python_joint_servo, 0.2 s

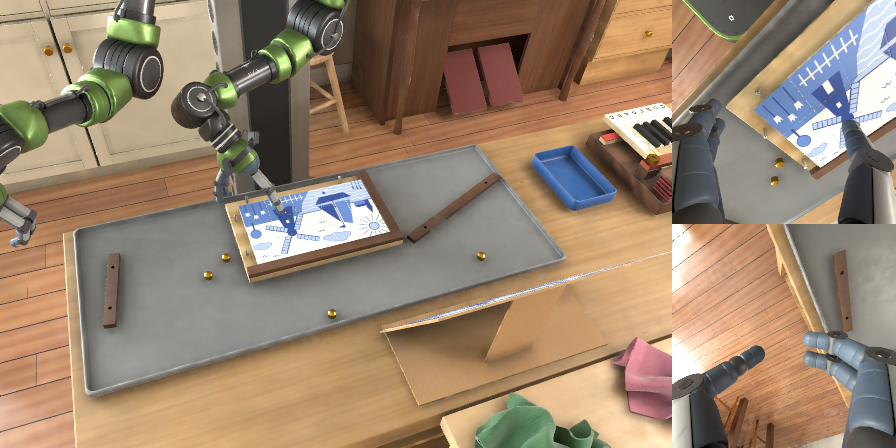R joints 39 26 84 -37 -96 -115, 471 -617 933, 1 3 -100, 39 92 3, 38, tips 0 -28 133, 12 27 134, -12 27 135. L joints -62 23 67 -49 -103 -79, 404 -170 826, 13 12 -98, 70 69 18, 126, tips 0 75 145, 12 -74 146, -12 -74 146. Torso joints 657. Base. Camera 1275 -333 1704, -63 26 -73, 35 94 4
right.servo_j([0.680, 0.454, 1.466, -0.640, -1.678, -2.007])
right.gripper.move(0.038)
right.move_thumb(0.000, -0.028, 0.133)
right.move_index(0.012, 0.027, 0.134)
right.move_middle(-0.012, 0.027, 0.135)
left.servo_j([-1.088, 0.407, 1.169, -0.857, -1.794, -1.382])
left.gripper.move(0.126)
left.move_thumb(0.000, 0.075, 0.145)
left.move_index(0.012, -0.074, 0.146)
left.move_middle(-0.012, -0.074, 0.146)
torso.move(0.657)
base.move(0.000, 0.000, 0.000)

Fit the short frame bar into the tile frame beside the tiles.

right.gripper.move(0.109)
right.move_thumb(0.000, -0.070, 0.146)
right.move_index(0.012, 0.065, 0.147)
right.move_middle(-0.012, 0.065, 0.148)
left.move_middle(-0.012, -0.074, 0.147)
